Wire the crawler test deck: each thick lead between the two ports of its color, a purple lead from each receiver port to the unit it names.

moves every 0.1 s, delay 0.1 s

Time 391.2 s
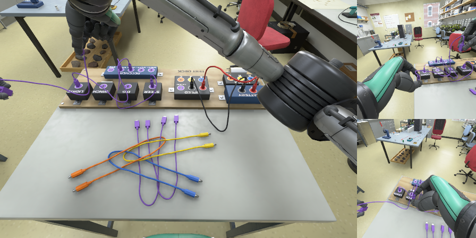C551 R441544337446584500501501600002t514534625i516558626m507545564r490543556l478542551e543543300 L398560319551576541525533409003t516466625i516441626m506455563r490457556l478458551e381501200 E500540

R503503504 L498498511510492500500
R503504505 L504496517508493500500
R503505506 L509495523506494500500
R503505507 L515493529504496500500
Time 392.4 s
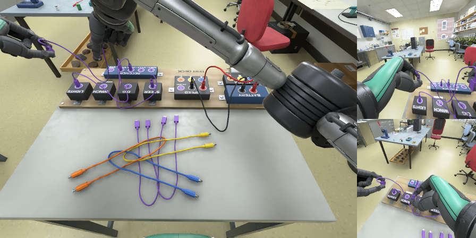C551 R445551346445584500501500600002t514534625i516558626m507545564r490543556l478542551e547547300 L412553353541567562541547422003t516466625i516442626m506455563r490457556l478458551e368530227 E500540

R506510513 L520493536499499500500t501484495i503516494
R506510513 L517496533497500500500t501482494i503518493
R506509512 L514500529495502500500i503519493
R506508511 L510505525492505499500
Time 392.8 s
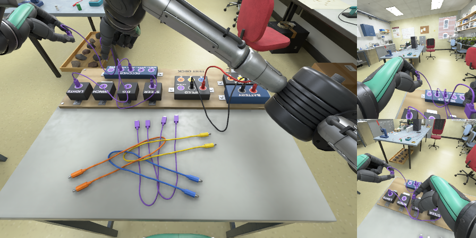C551 R447555351445584500501500600002t514534625i516558626m507545564r490543556l478542551e549549300 L420551367540568561542545421002t516466625i516442626m506455563r490457556l478458551e370539244 E500540

R505507509 L507509521490508499500
R504506509 L504510519489509499500t501483494i503517493
R504506508 L503512518488510500500t501484495i503516494e510497522
R504506508 L503512518488510500500t500486496i502514495
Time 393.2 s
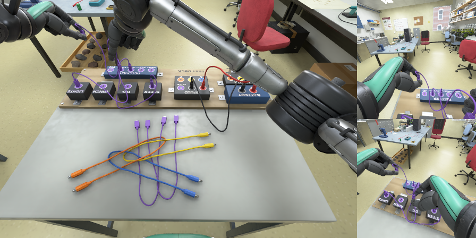C551 R449558355445584500501500600002t514534625i516558626m507545564r490543556l478542551e550550299 L423554376546575548535534413002t516466625i516442626m506455563r490457556l478458551e374541256 E500540

R504505507501500501500 L503512518488510500500t500488496i502512496
R504505506 L504513517487510500500t500486495i502514495
R503504505 L504513517487511499500t500490497i502510497
R502503504 L504512518488511499500t500488496i502512496
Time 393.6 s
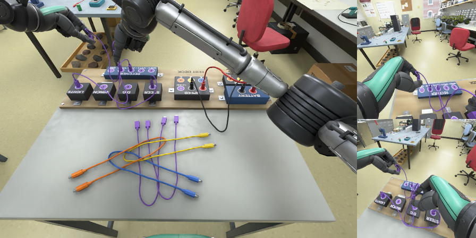C551 R451560359445583501501500600002t514534625i516558626m507545564r490543556l478542551e551552299 L424560383552581528523518404003t516466625i516442626m506455563r490457556l478458551e380541267 E500540

R502502504 L503513517489510499500t500490497i502510497
R502502503 L503510514491507500500t500488497i502512496
R501501502 L502507509493505500500t500487496i502514495
L501503504t500485495i502515494
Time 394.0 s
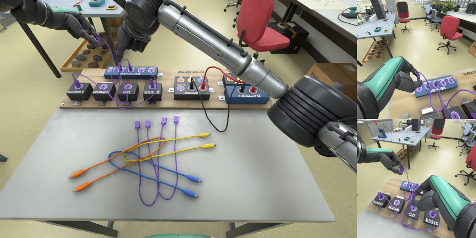C551 R451562360445583501501500600002t514534625i516558626m507545564r490543556l478542551e551552299 L426565389556583507510502401003t516466625i516441626m506455563r490457556l478458551e390541279 E500540

L500500501t500490497i502510497
Li502510497
Lm500500501
hold
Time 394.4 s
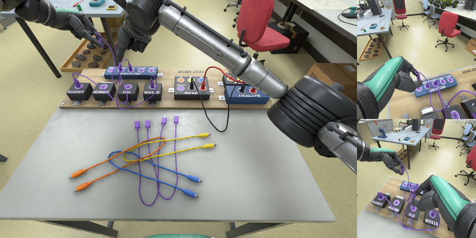C551 R451562361445583501501500600002t514534625i516558626m507545564r490543556l478542551e551552299 L426566390556583504508499400003t516466625i516441626m506455563r490457556l478458551e392541281 E500540

R500502500 L500502500
R500505500 L500505500
R501510499 L500510500
R501514499e504503500 L500513500500501500500
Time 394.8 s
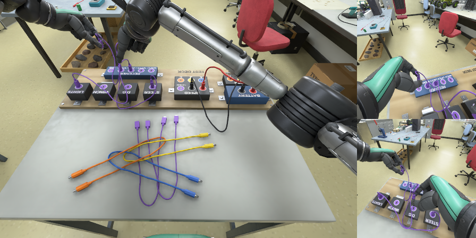C551 R451562361445583501501500600002t514534625i516558626m507545564r490543556l478542551e551553299 L426566390556583504508499400003t516466625i516441626m506455563r490457556l478458551e392541281 E500540

R501518500e503505499 L500518500
R500521500500500499500 L500521500
R500523500 L500523500
R500524499 L500524499
